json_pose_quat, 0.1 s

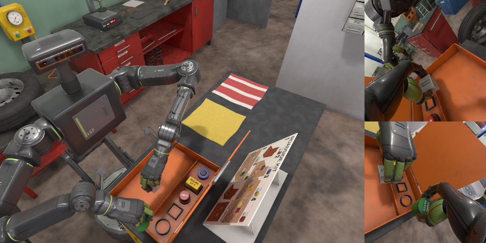R 481 -167 164, 14 0 -99, 76 64 10, 43, tips 16 17 124, 24 73 125, 7 76 125, -10 43 56, -22 42 51. L 422 -36 136, 14 -15 -98, 3 99 -15, 35, tips 15 -20 124, 24 -70 125, 8 -70 126, -10 -43 56, -22 -42 51. Base. Camera 796 -272 932, -44 52 -73, 80 60 -5
{"right": {"position": [0.481, -0.167, 0.164], "rotation": [0.063, 0.423, 0.903, 0.028], "gripper": 0.043, "thumb": [0.016, 0.017, 0.124], "index": [0.024, 0.073, 0.125], "middle": [0.007, 0.076, 0.125], "ring": [-0.010, 0.043, 0.056], "little": [-0.022, 0.042, 0.051]}, "left": {"position": [0.422, -0.036, 0.136], "rotation": [0.071, 0.012, 0.995, -0.075], "gripper": 0.035, "thumb": [0.015, -0.020, 0.124], "index": [0.024, -0.070, 0.125], "middle": [0.008, -0.070, 0.126], "ring": [-0.010, -0.043, 0.056], "little": [-0.022, -0.042, 0.051]}, "base": [0.000, 0.000, 0.000]}

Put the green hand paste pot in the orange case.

{"right": {"gripper": 0.028, "thumb": [0.019, 0.053, 0.113], "index": [0.022, 0.056, 0.121], "middle": [0.006, 0.057, 0.119], "little": [-0.021, 0.041, 0.051]}, "left": {"position": [0.469, -0.036, 0.116], "rotation": [0.072, 0.016, 0.994, -0.078], "gripper": 0.020, "thumb": [0.018, -0.055, 0.112], "index": [0.021, -0.051, 0.119], "middle": [0.006, -0.052, 0.120], "ring": [-0.011, -0.042, 0.056]}}
